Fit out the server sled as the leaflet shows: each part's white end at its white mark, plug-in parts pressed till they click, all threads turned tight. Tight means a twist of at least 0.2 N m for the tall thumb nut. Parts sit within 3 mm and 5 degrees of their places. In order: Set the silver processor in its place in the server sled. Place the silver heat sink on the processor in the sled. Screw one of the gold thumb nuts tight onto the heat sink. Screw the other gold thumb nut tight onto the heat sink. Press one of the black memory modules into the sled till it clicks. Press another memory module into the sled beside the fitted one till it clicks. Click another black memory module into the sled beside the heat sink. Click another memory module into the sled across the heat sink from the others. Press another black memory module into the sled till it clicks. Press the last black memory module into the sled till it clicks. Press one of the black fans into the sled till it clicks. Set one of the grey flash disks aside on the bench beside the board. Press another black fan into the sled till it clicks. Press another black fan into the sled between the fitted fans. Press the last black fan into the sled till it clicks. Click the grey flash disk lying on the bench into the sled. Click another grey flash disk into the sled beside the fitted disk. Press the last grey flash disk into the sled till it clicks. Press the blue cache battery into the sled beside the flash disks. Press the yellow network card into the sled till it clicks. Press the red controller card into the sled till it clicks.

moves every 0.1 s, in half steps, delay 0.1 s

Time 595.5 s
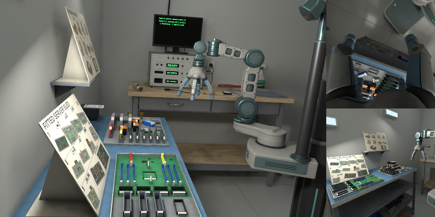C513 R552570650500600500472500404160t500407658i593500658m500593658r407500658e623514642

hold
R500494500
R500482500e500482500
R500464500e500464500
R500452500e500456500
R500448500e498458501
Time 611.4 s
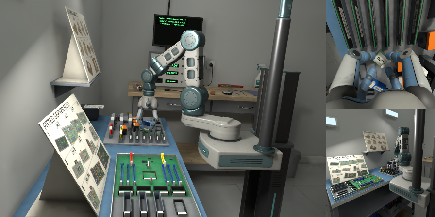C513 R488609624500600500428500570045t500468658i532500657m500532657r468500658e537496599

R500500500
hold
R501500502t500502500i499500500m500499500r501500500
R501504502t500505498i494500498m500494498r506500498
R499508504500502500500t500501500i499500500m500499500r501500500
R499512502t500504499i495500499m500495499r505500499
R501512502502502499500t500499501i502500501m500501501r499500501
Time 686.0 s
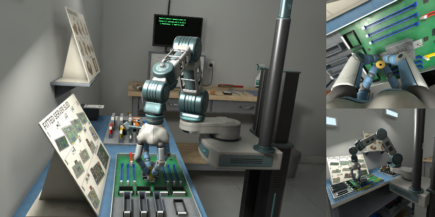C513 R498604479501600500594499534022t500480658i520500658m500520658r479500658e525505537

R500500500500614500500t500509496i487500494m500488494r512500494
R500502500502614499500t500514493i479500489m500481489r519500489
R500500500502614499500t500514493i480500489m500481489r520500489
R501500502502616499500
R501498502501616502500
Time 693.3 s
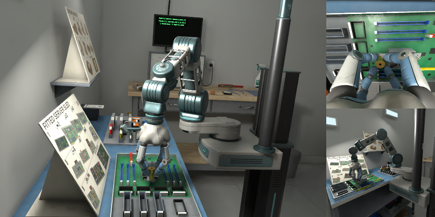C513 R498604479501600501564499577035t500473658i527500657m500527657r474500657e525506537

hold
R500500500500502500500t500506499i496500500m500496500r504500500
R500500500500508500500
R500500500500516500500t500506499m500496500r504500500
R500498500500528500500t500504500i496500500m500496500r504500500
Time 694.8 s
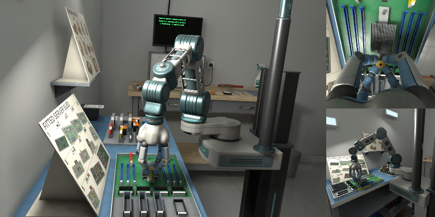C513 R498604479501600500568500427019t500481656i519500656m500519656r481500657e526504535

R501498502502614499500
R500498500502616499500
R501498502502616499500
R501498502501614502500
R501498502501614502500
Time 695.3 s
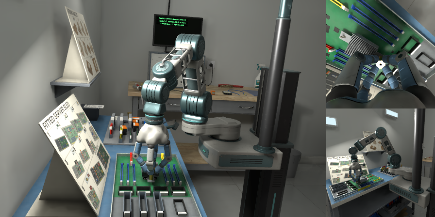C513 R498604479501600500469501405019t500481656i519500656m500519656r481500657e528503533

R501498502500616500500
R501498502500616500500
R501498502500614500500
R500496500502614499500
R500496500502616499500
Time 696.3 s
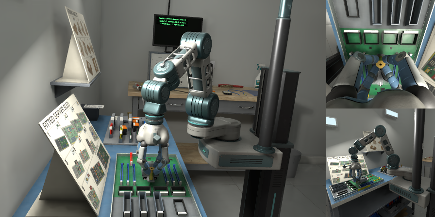C513 R498604479501600500436500577019t500481657i519500656m500519656r481500657e533501529

R500496500502614501500
R500496500500614500500
R500496500500614500500
R500496500500590500500
R500496500501544502500i481501490m499482491r519501490
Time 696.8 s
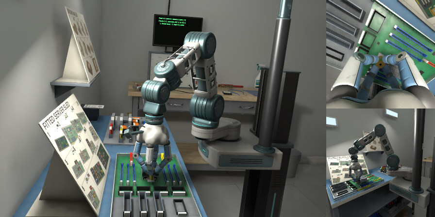C513 R498604479501600500535499594019t500481657i519500656m500519656r481500657e536501526

R500496500501512502500
hold
hold
R500496500500496500500t500507497i490501495m500491495r510501495
R500496500500492500500t500499500i501500500m500500499r501500500
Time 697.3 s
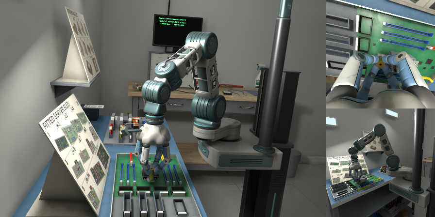C513 R498604479500600500545499589019t500481657i519500656m500519656r481500657e537501526

R500496500500474500500t500498500i502500500m500502500r498500500
R500498500499452498500t500496500i504500500m500504500r496500500
R501500502499424498500t500496500i504500500r496500500
R501500502500402500500i503500500m500503500r497500500
R501500502500390500500t500498500i502500500m500503500r497500500
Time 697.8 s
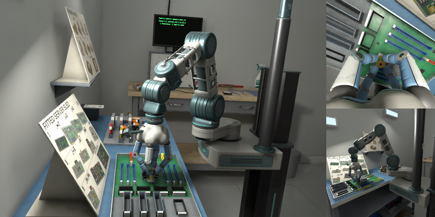C513 R498604479501600501502499600028t500476657i524500657m500523657r477500657e535501527

R500500500499388498500t500498500i502500500
R500500500499388498500m500502500r498500500
R501500502498388499500t500499501m500501501
R501500502498388499500i501500501m500501501e484504515
R500500500500388500500r499500500
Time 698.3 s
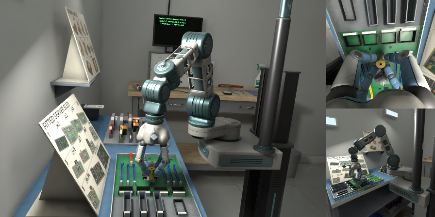C513 R498604479501600500415501552033t500474657i526500657m500526657r474500657e532501530

R500500500500388500500
R500500500500388500500
R500500500499388498500
R500500500499388498500
R500500500498388501500
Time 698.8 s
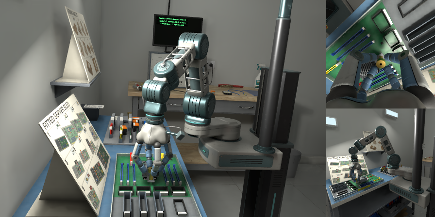C513 R498604479501600501412501453034t500474658i527500658m500527658r473500657e529502532

R500500500498388501500
R500498500499388498500
R500500500499388498500
R501500502500390500500
R500500500500388500500
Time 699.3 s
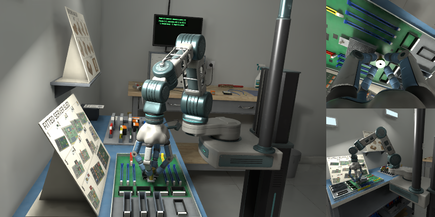C513 R498604479501600500486500401034t500474658i527500658m500527658r473500657e528503534

R500500500500388500500
R500500500498388501500
R500498500498388501500
R500500500500388500500
R500500500500388500500
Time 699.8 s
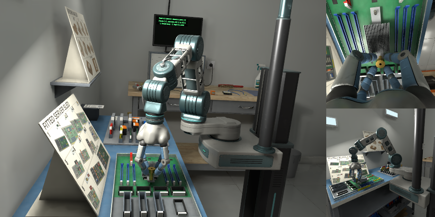C513 R498604479500600500584500446034t500474658i527500658m500527658r473500657e526504536

R500500500499388498500
R501500502499388498500
R500500500500388500500
R500498500498388501500
R500500500498396501500
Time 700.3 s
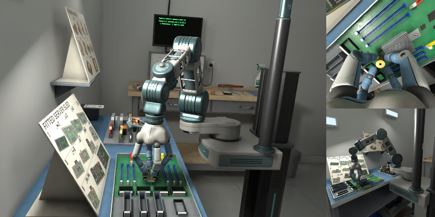C513 R498604479501600501589499546034t500474658i527500658m500527658r473500657e525506537

R498500501500434500500
R500500500500476500500
hold
hold
hold
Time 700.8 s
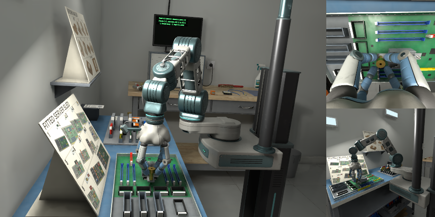C513 R498604479500600501564499577034t500474658i527500658m500527658r473500657e525506537

hold
hold
R500502500
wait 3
R500500500500504500500t500506500i494500500m500495500r505500500
R500500500500510500500
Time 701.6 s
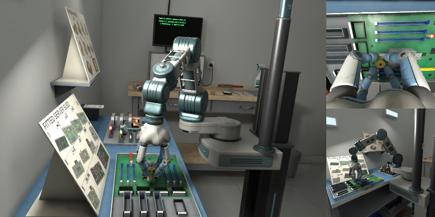C513 R498604479500600500565499576034t500474658i527500658m500527658r473500657e525506537

R500500500500522500500t500506500i494500500m500495500
R500498500500536500500i494500500m500495500r505500500
R501500502500556500500t500501499i499500499m500495500r505500500
R501500502500576500500t500500499m500499500r505500500
R500500500500596500500t500505498i493500497m500495497r504500498
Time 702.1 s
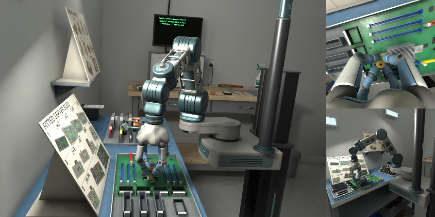C513 R498604479501600500587499549022t500479658i521500658m500520658r480500658e525505537

R500500500502610499500t500511495i484500493m500488493r511500493
R500500500502614499500t500516493i478500489m500480489r519500489
R500498500500614500500t500515493i478500489m500480489r520500489
R500498500501614502500
R500498500500616500500
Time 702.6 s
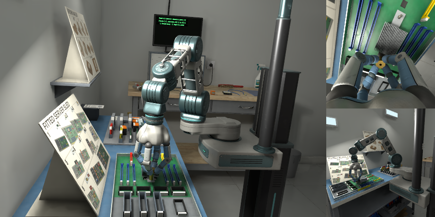C513 R498604479501600500588499452018t500481657i518500657m500519657r481500657e526504535

R500498500500616500500
R500498500502614499500
R500498500502614499500
R500498500500616500500
R500498500501616502500
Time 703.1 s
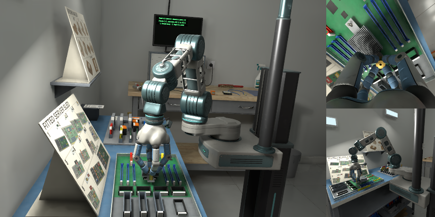C513 R498604479501600500501500400018t500481657i518500657m500519657r481500657e528503534

R500498500501616502500
R500498500500614500500
R501498502500614500500e502498499
R501498502502616499500
R500496500502616499500
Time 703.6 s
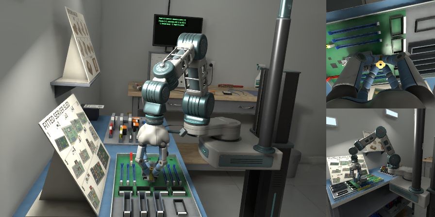C513 R498604479501600500413501451018t500481657i519500657m500519657r481500657e529502532

R500498500501614502500
R501498502501614502500
R501496502500616500500
R500496500502616499500
R500496500502614499500
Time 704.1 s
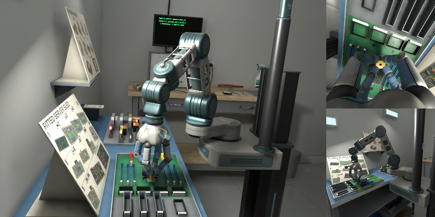C513 R498604479501600500415501553018t500481657i518500657m500519657r481500657e532501530

R500496500501614502500
R501496502501616502500
R500496500501616502500
R500496500502614499500
R500496500500606500500i479499489m500481490r520499489
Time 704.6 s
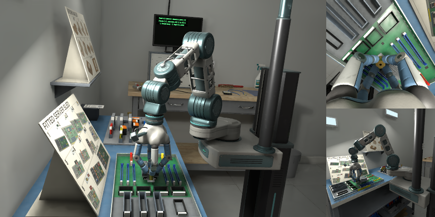C513 R498604479501600500506500600018t500481657i518500657m500519657r481500657e535501527

R500496500500568500500
Ri479499489r520499489
R500496500500504500500i479499489r520499489
Ri479499489r520499489
Ri479499489r520499489
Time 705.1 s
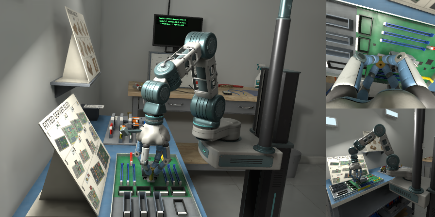C513 R498604479501600500545500589018t500481657i518500657m500519657r481500657e536501526

Ri479499489r520499489
Ri479499489r520499489
R500494500i479499489r520499489
Ri479498489r520498489
Ri479498489r520498489
Ri479498489r520498489
Ri479498489r520498489
Ri479498489r520498489
R501492502500498500500t500507497i489499495m500490495r511499495
R501492502500496500500t500499500i500500499m500499500r501500500
R500494500500484500500t500498500i502500500m500502500r498500500
R500494500500466500500t500496500i504500500m500504500r496500500
R501498502500440500500t500494499i507500499m500506499r493500499
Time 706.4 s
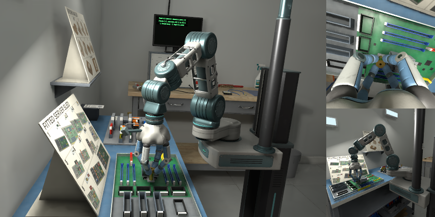C513 R498604479500600500537500593023t500479658i521500658m500521658r479500657e536501527

R501500502499412498500t500495500m500506500r494500500
R501500502499394498500i504500500m500504500r497500500
R500500500500388500500
R502502499500388500500
R501502502499388498500
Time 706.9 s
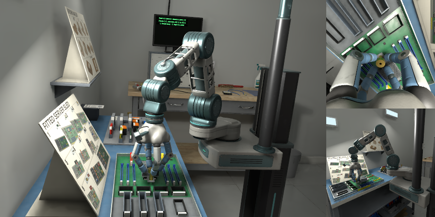C513 R498603479500600500452500588034t500474657i527500657m500527657r473500657e534501529

R499500502499388498500
R500500500500388500500
R502500499498388501500
R500500500498388499500
R499498502499388498500
